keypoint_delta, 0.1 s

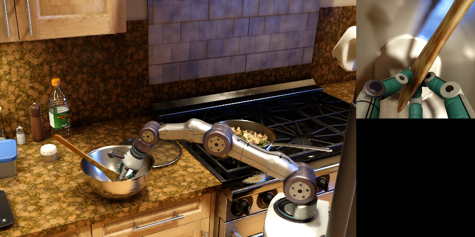R -191 812 1314, -48 87 12, 24 0 97, 0, tips 0 -10 123, 3 2 122, -4 2 122. Camera 869, 1 40 92, 100 -2 0

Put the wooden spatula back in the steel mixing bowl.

R498503501496501469511501528t500525483i475485476m525485475
